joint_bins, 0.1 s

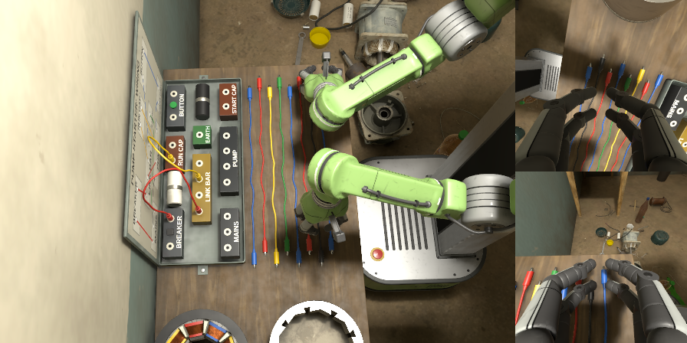R joints -29 -40 80 47 86 139 -31, 372 -212 57, 0 -71 -71, -100 0 0, 13, tips 18 -14 147, 18 14 147, -18 14 146, -18 -15 146. L joints -9 -42 80 73 118 143 -36, 402 174 106, 2 10 -99, 97 24 5, 13, tips 18 15 147, 18 -14 147, -18 -14 147, -18 15 147. Torso joints 750. Base. Camera 522 465 1274, 1 -33 -94, -100 3 -2

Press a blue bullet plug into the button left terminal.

128 128 128 128 128 128 128 27 128 128 128 128 128 128 128 128 128 128 128 128 127 119 131 131 126 123 113 26 128 128 128 128 128 128 128 128 128 128 128 128 128 128 128 128
